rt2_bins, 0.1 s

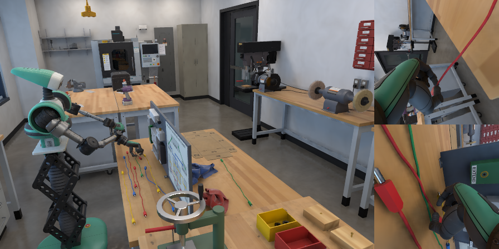R 543 -18 6, 19 -59 -78, 97 24 6, 7, tips 17 32 106, 18 63 107, 7 43 74, -10 40 66, -21 39 59. L 441 434 58, -5 68 -73, -100 -9 -1, 0, tips 18 -36 106, 20 -51 107, 6 -44 66, -10 -42 58, -22 -41 53. Base. Camera 368 -1917 854, 27 91 -31, 95 -30 -4

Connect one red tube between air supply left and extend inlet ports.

0 129 123 128 128 128 128 238 128 128 128 128 128 128 128 128 128 128 128 128 128 128 128 128 128 128 128 128 128 255 128 128 128 128 128 128 128 128 128 128 128 128 128 128 128 128 128 128
